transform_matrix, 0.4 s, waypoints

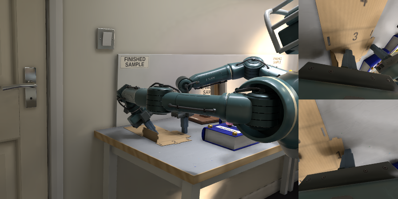R 526 -1 14, 1 -12 -99, -8 -99 12, 0. L 565 139 16, -31 -53 -79, -18 -79 59, 0. Base. Camera -401 1024 404, 74 -65 -19, -65 -76 5
right matrix: 0.997 -0.077 0.009 0.526 -0.076 -0.989 -0.124 -0.001 0.019 0.123 -0.992 0.014; gripper: 0.000
left matrix: 0.933 -0.178 -0.314 0.565 -0.327 -0.785 -0.526 0.139 -0.153 0.593 -0.790 0.016; gripper: 0.000
base: 0.000 0.000 0.000

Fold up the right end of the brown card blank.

right matrix: 0.980 -0.087 0.176 0.526 -0.048 -0.976 -0.214 0.006 0.191 0.202 -0.961 0.021
left matrix: 0.931 -0.169 -0.323 0.562 -0.321 -0.800 -0.507 0.139 -0.173 0.575 -0.799 -0.003
